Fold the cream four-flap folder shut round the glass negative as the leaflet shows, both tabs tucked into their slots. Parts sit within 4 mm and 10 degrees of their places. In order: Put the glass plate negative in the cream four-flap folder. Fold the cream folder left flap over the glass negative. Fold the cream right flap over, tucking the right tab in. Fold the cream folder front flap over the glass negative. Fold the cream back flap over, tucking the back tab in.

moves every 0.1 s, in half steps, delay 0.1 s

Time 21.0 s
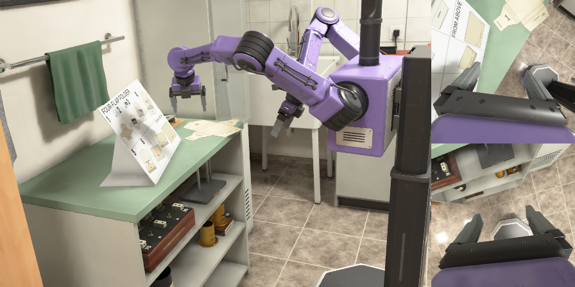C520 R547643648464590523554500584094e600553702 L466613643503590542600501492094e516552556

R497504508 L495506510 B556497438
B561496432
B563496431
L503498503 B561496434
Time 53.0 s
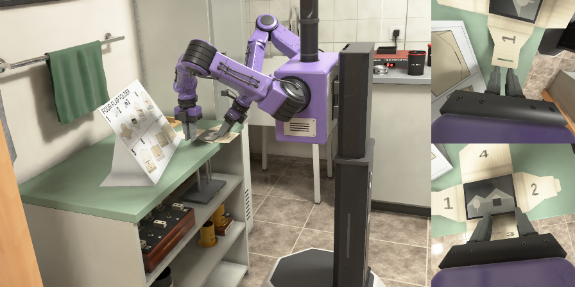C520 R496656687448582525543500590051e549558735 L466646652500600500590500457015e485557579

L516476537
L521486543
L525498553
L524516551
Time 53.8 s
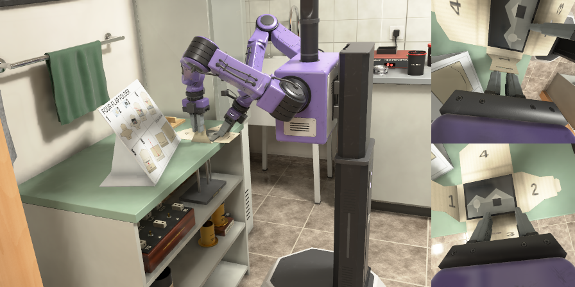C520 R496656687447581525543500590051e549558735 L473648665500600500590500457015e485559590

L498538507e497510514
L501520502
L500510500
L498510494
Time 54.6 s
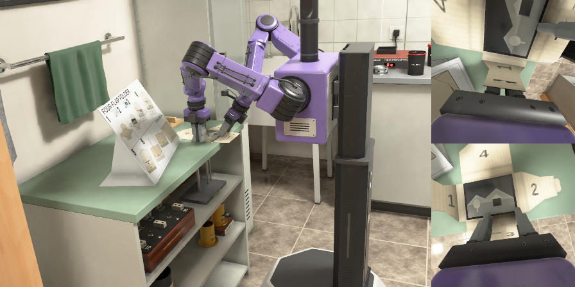C520 R496656687448582525543500590051e549558735 L472656665500600500590500457015e483562592

L500510504
L500502506
hold
L501496504
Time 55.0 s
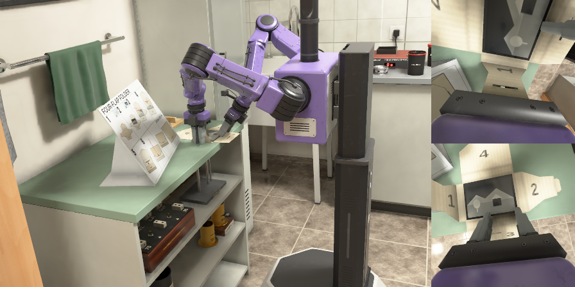C520 R496656687448582525543500590051e549558735 L472657665500600500590500457015e483563592

L501492504
L502490506
L502490506
L503490507
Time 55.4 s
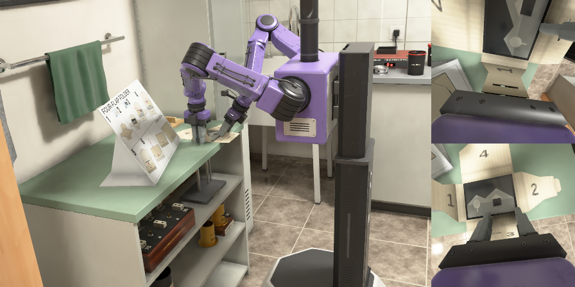C520 R496656687448582525543500590051e549558735 L472656666500600500590500457015e484562592

L504490509
L504492511
L505496513
L506500517
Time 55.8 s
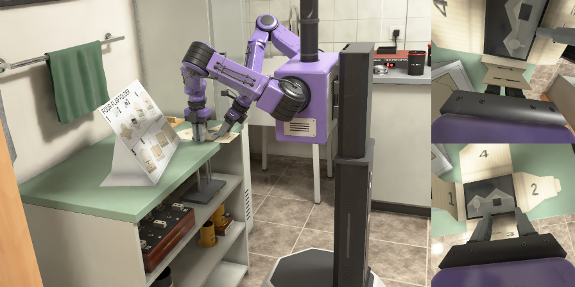C520 R496656687448582525543500590051e549558735 L473654667500600500590500457015e484562593

L508502516
hold
L501498504
L491480488
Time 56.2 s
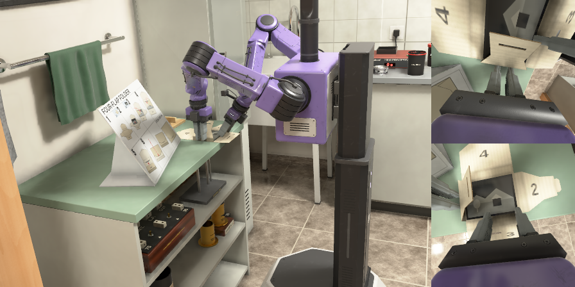C520 R496656687448582525543500590051e549558735 L474655669500600500590500457015e484562595

L486460473
L486434473
L491422482
L496438495
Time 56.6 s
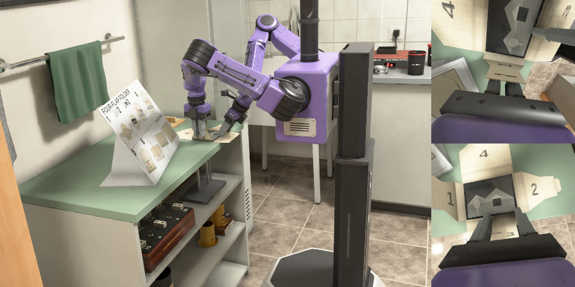C520 R496656687448582525543500590051e549558735 L473647665500600500590500457015e486557589

hold
L498490501
hold
hold
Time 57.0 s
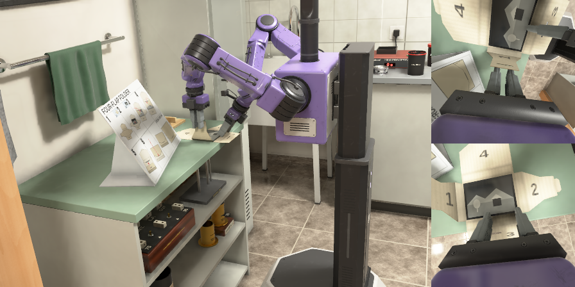C520 R496656687448582525543500590051e549558735 L472641665500600500590500457015e487556588

L502498506
L504494511502500499500
L509496522512500493500
L513502529525500488500
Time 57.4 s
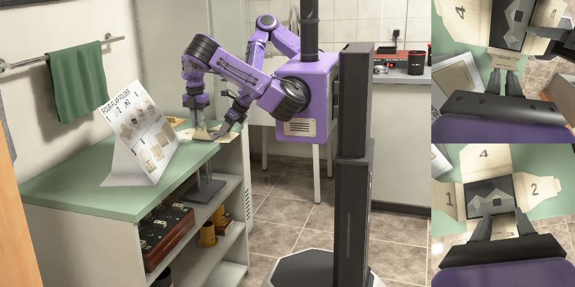C520 R496656687448582525543500590051e549558735 L473640667501600502590500457015e486556588

L515508535530500484500
L516512537531500486500
L515516535529500487500
L515520535529500487500
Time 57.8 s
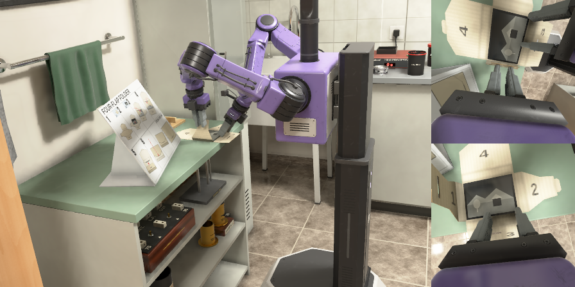C520 R496656687448582525543500590051e549558735 L476642673509598520590500457015e482562583

L515524533527500487500e482536481
L514528531525500488500e483536485
L513530527524500489500
L511530524524500489500
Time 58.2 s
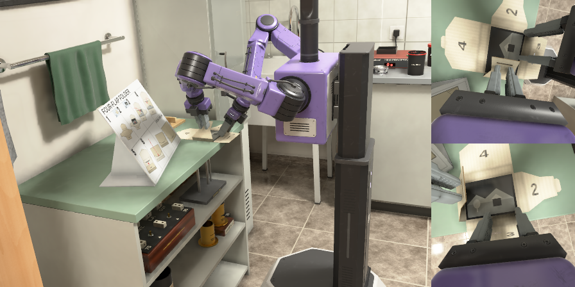C520 R496656687448582525543500590051e549558735 L479646678516593534590500457015e479568581

L509526518524500489500
L505522513524500489500
L503518507522500490500
L500518504520500490500
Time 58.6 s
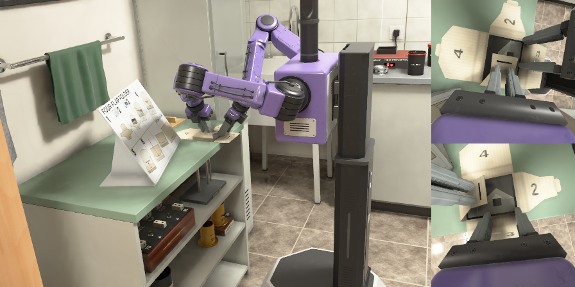C520 R496656687448582525543500590051e549558735 L480650681522586546590500456015e477576576

L500518504514500492500
L501516502
L500516500
R499502503 L500514500
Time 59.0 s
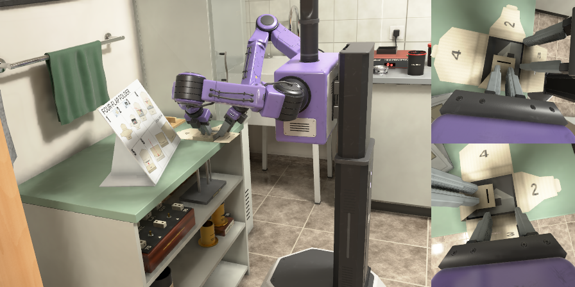C520 R496656687448582525543500590051e549558735 L480653681525582552590500456015e476580574

R500484504501494497500 L500512500
R501466513502486493497
R503464531506462483500
R504480550508436471500
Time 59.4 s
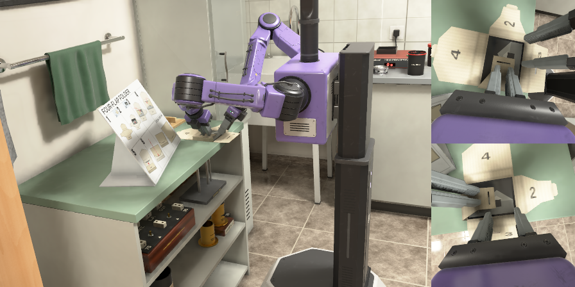C520 R496652689449583521535497594048e554556738 L480653681525582552590500456015e476581574

R504496567512418465500
R505502573512410463500
R507504574514408463500
R507504574513408461500
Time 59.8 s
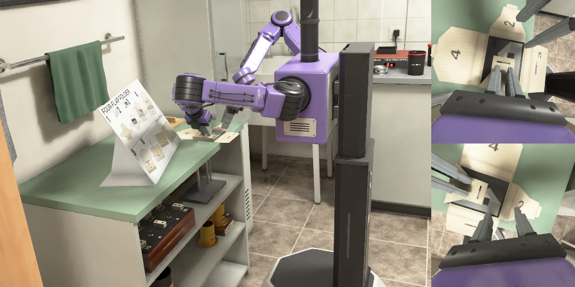C520 R498651701462592505483488598048e569557748 L480653681525582552590500456015e476581574

R508502576513406461500
R509502578513406461500
R509502580513406461500
R511506579514410463500
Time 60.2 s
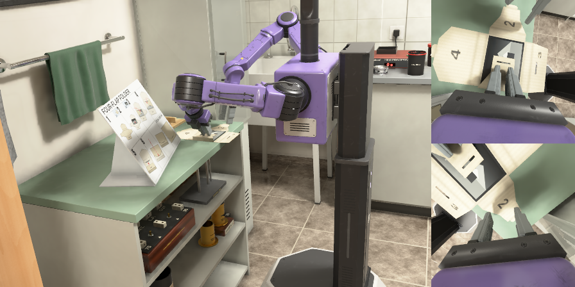C520 R499651715484599497432491573048e574559752 L480653681525582552590500456015e476581574

R508518565511428468500
R506530545508448477500
R501526525504470488500
R500516511502486495500
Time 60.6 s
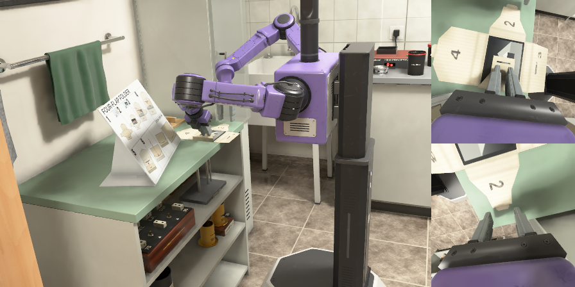C520 R501655724500600499410500543048e570561751 L480653681525582552590500456015e476581574

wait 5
R498502501
hold
hold
R498508501
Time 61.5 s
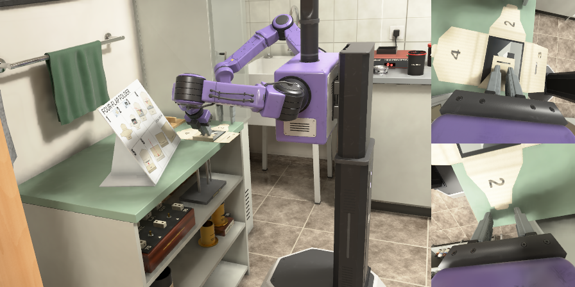C520 R501656724500600500410500543048e569561751 L480653681525582552590500456015e476581574

R497514499
R494516496
R493510494500502500496
R494506496
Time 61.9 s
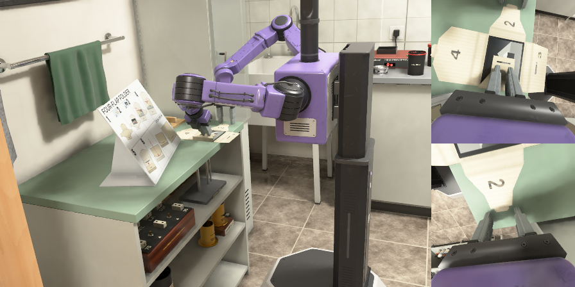C520 R500658723500600500410500543044e568562751 L480653681525582552590500456015e476581574

R497506497
hold
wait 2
R500504500500498500496
hold
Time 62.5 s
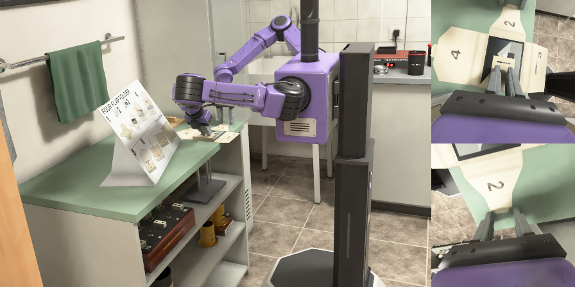C520 R500658723500600500410500544043e567562751 L480653681525582552590500456015e476581574

R500506500500500500496
R500506500500500500496
hold
R498506501500500500496
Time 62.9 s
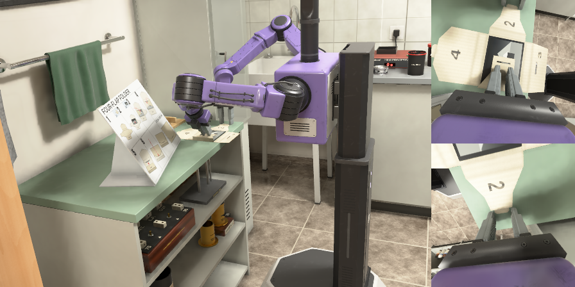C520 R500658723500600500410500543035e567562751 L480653681525582552590500456015e476581574

hold
R498506501500500500496
hold
R498506501500500500496
